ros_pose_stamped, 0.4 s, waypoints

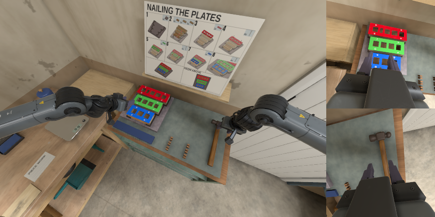R 501 -285 156, 22 -3 -97, -28 -96 -4, 45. L 565 252 224, 67 -20 -71, -29 -96 0, 44. Base. Head 8 58. Camera 228 9 729, 53 7 -85, 14 -99 0
right_pose: {position: {x: 0.5009, y: -0.2847, z: 0.1563}, orientation: {x: -0.983, y: 0.143, z: -0.113, w: 0.002}}
right_gripper: {position: 0.0446}
left_pose: {position: {x: 0.5647, y: 0.2515, z: 0.2238}, orientation: {x: 0.915, y: -0.135, z: 0.377, w: 0.053}}
left_gripper: {position: 0.0443}
base: {forward: 0.0000, left: 0.0000, turn_left: 0.000}
head: {pan: 0.139, tilt: 1.011}

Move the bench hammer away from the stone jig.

right_pose: {position: {x: 0.5004, y: -0.2838, z: 0.1551}, orientation: {x: -0.984, y: 0.143, z: -0.111, w: 0.002}}
left_pose: {position: {x: 0.5650, y: 0.2517, z: 0.2231}, orientation: {x: 0.915, y: -0.135, z: 0.377, w: 0.053}}
